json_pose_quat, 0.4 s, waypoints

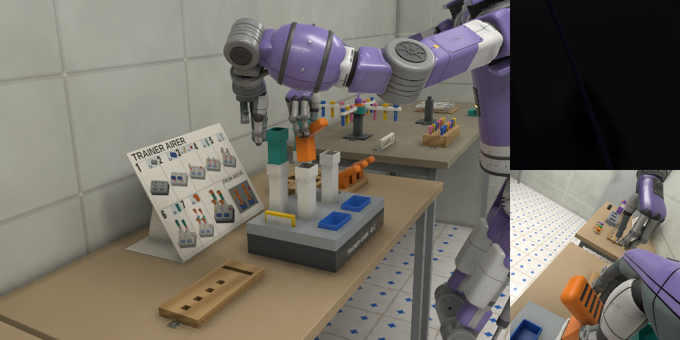R 451 178 307, -8 14 -99, 34 94 10, 32, tips 15 23 124, 23 71 125, 6 71 125, -10 42 56. L 531 366 332, 0 0 -100, -19 98 0, 20, tips 15 -29 124, 23 -64 126, 6 -64 125, -10 -40 66. Base. Camera 299 1413 563, 22 -94 -27, -98 -22 -4
{"right": {"position": [0.451, 0.178, 0.307], "rotation": [0.051, -0.168, -0.983, -0.060], "gripper": 0.032, "thumb": [0.015, 0.023, 0.124], "index": [0.023, 0.071, 0.125], "middle": [0.006, 0.071, 0.125], "ring": [-0.010, 0.042, 0.056]}, "left": {"position": [0.531, 0.366, 0.332], "rotation": [0.000, -0.094, 0.996, -0.001], "gripper": 0.020, "thumb": [0.015, -0.029, 0.124], "index": [0.023, -0.064, 0.126], "middle": [0.006, -0.064, 0.125], "ring": [-0.010, -0.040, 0.066]}, "base": [0.000, 0.000, 0.000]}

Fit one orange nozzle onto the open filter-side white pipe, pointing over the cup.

{"right": {"position": [0.451, 0.178, 0.305], "rotation": [0.047, -0.165, -0.983, -0.059], "gripper": 0.017, "thumb": [0.018, 0.051, 0.115], "index": [0.022, 0.056, 0.121], "middle": [0.006, 0.057, 0.120]}, "left": {"position": [0.531, 0.367, 0.333], "rotation": [0.008, -0.094, 0.996, -0.001], "middle": [0.006, -0.065, 0.126]}}
